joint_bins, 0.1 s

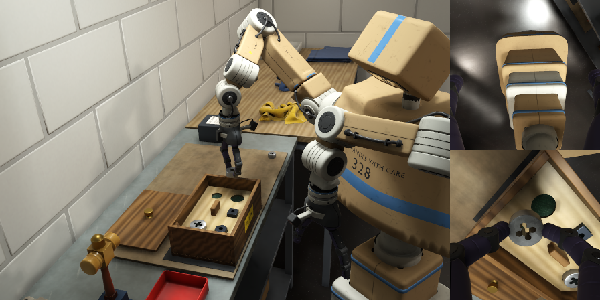R joints -10 135 21 131 -61 33 74, 288 -383 160, 0 -1 -100, 18 98 -1, 30, tips 0 -23 145, 0 24 146. L joints 124 -3 -99 92 -78 30 -84, 345 35 147, 0 0 -100, 0 -100 0, 126, tips 0 75 146, 0 -74 147. Torso joints 409. Camera 925 590 815, -48 -75 -45, -83 56 -6

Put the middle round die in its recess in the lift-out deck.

117 130 131 131 134 119 133 31 128 128 128 128 128 128 128 128 128 128 128 128 128 255 128 128 128 128 128 128 128
